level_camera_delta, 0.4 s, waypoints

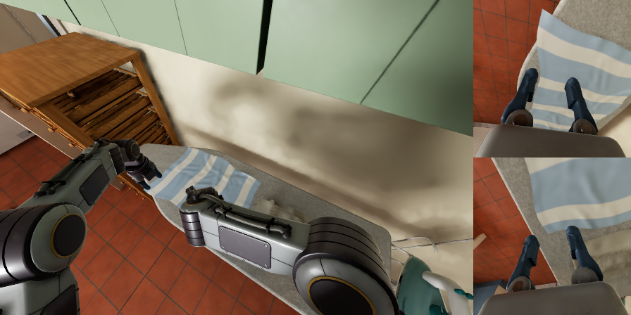R -73 523 120, 0 100 0, 52 0 85, 40. L -311 523 265, 0 100 0, 52 0 85, 40. Base. Head 0 55. Camera 1502, 0 82 57, 100 0 0

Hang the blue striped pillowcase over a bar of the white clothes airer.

R497585504500500500500 L498585504500500500500 B500500500
